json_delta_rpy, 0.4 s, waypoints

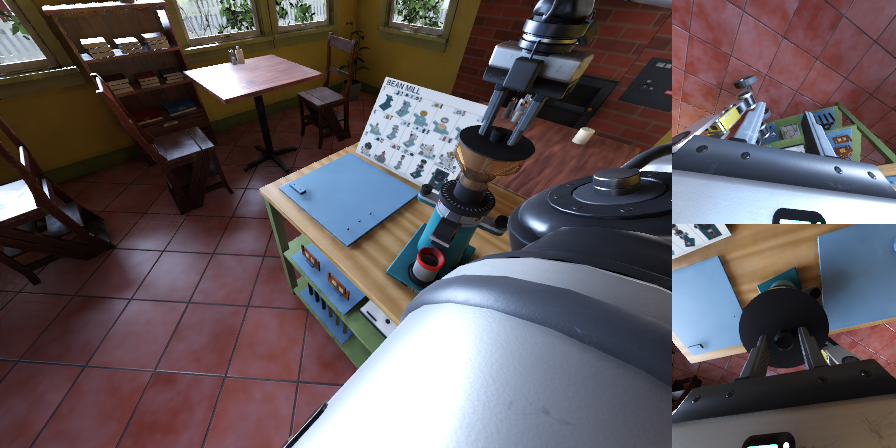R 211 -539 1142, 0 0 -100, -100 2 0, 40. L 359 240 1003, 0 0 -100, 87 -50 -1, 52. Base. Head -42 47. Camera 99 -53 1343, 51 -46 -73, -67 -74 0

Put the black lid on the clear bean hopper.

{"right": {"position": {"x": -0.2, "y": 2.8, "z": 32.1}, "rotation": {"roll": 0.0, "pitch": 0.0, "yaw": 0.1}}, "base": {"forward": -0.2, "left": 0.0, "turn_left": 0.0}}
